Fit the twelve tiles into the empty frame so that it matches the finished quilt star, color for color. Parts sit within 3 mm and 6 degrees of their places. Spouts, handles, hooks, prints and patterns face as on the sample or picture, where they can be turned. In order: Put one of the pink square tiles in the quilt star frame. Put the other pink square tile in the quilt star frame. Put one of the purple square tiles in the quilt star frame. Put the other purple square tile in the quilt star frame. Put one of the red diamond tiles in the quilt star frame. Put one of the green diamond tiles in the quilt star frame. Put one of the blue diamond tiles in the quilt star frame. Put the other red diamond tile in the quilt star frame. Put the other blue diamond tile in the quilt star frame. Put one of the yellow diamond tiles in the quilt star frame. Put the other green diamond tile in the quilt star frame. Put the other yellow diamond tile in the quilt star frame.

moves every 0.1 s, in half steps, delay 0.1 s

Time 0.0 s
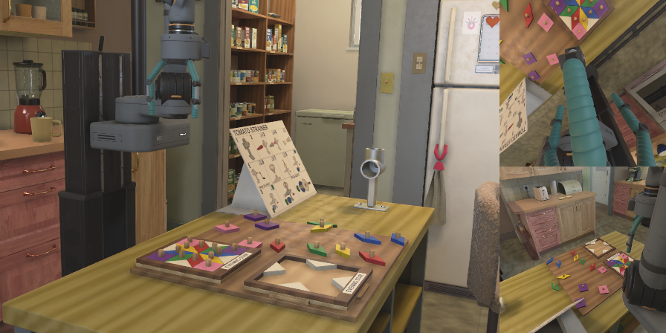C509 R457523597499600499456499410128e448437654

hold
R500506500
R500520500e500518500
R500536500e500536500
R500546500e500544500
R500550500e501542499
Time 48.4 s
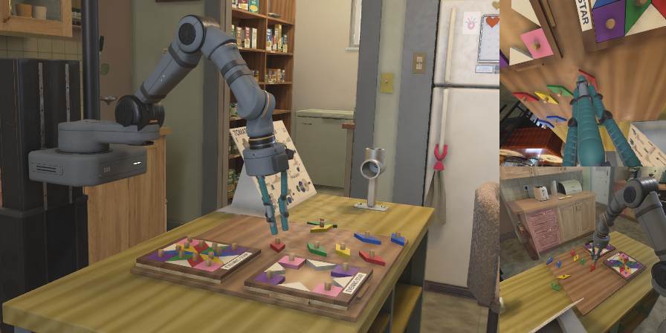C509 R520587572520598500402520497021e470474595

R502512521
R500506508
R500502503
hold
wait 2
R500508500501498499500
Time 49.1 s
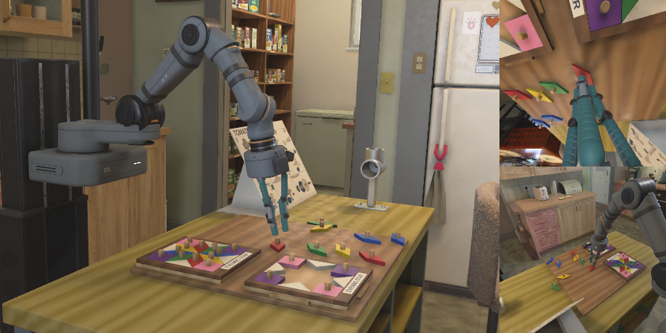C509 R520589576520598500402520497021e471474598

R500514500
R500518500
R500518500
R500516500
R500510500
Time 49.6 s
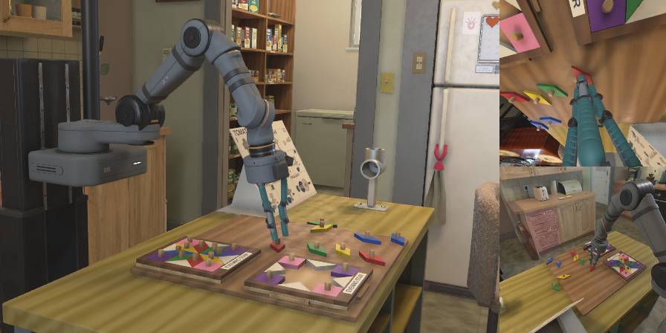C509 R520592576521598501402521496021e472476597

R500506500
hold
hold
R500500500500500500479
hold
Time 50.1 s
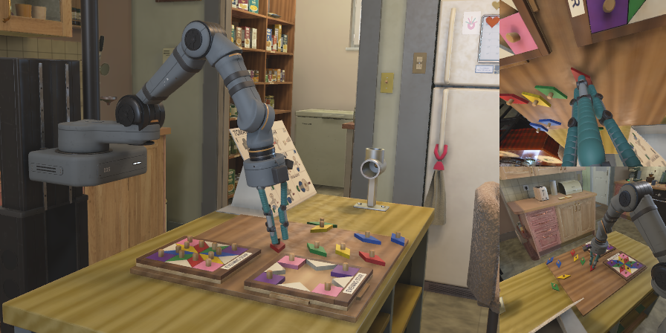C509 R520594576521598501402521496021e473477596

hold
hold
hold
hold
R500496500
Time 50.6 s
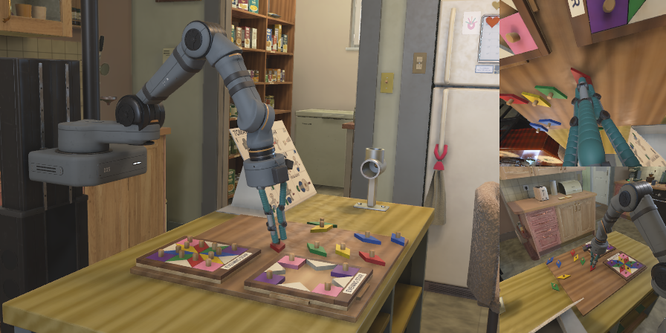C509 R520594576521598501402521496012e473477596

R500478497
R502460489
R511456461500502500500
R521460430
R526472410500502500500
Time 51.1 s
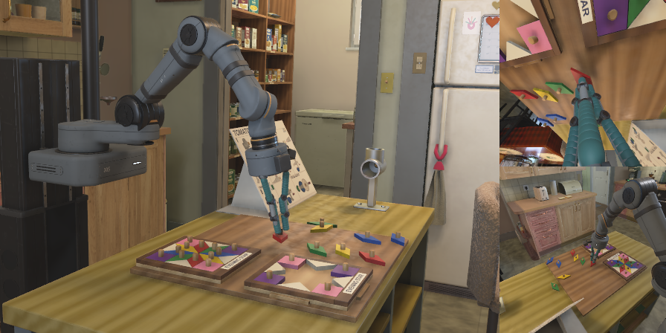C509 R522586570521598501402521497012e471474596

R528482403500504500500
R529490404
R529496404500504497500
R529504407
R527510416499502499500
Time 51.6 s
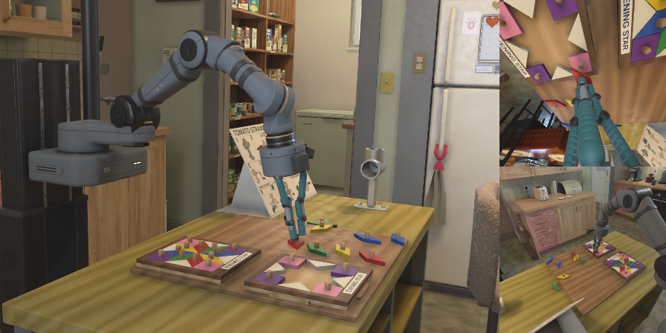C509 R529582544520598501402520500012e473483579

R520516434499502499500
R517520453
R510520474
R504520490
R501512499
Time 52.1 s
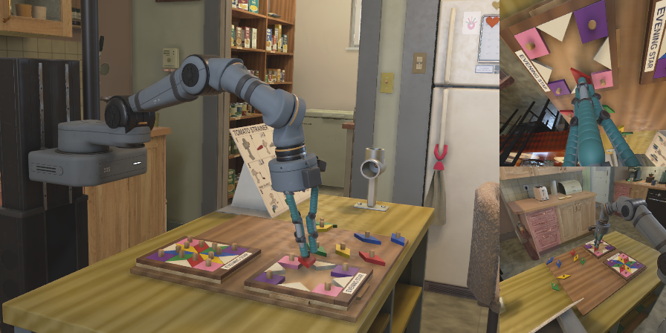C509 R533587530520598500402520501012e475497567

hold
hold
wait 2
R500500500500502500500
R501502501
R501504501500502497500
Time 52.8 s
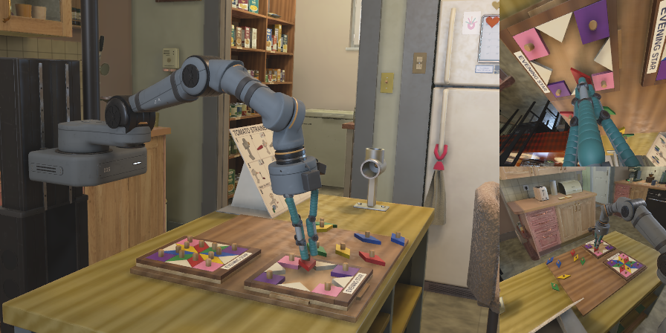C509 R533588530521598500402521502012e475498567

R500508500
R499510501
R502512504
R502510504
R502508504
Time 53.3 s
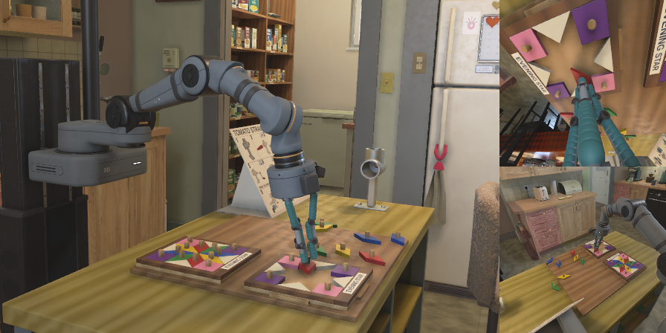C509 R533590531522598500402522502012e475498568

R500506503
hold
hold
hold
R500500500500500500510
